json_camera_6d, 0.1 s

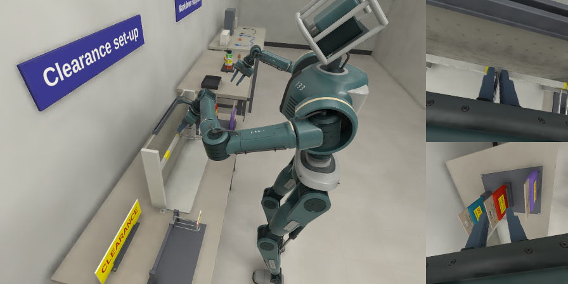R 133 -367 1442, -50 67 55, 85 49 18, 30. L -148 -65 1094, -59 56 59, 20 -60 78, 10. Base. Camera 900, 3 -79 -62
{"right": {"position": [0.133, -0.367, 1.442], "rotation": [0.146, -0.561, 0.815, 0.852, 0.490, 0.185], "gripper": 0.030}, "left": {"position": [-0.148, -0.065, 1.094], "rotation": [-0.785, -0.573, -0.236, 0.203, -0.598, 0.776], "gripper": 0.010}, "base": [0.000, 0.000, 0.000]}

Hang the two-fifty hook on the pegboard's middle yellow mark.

{"right": {"position": [0.134, -0.366, 1.442], "rotation": [0.146, -0.561, 0.815, 0.852, 0.490, 0.185], "gripper": 0.030}, "left": {"position": [-0.147, -0.065, 1.094], "rotation": [-0.785, -0.573, -0.236, 0.203, -0.597, 0.776], "gripper": 0.030}, "base": [0.000, 0.000, 0.000]}
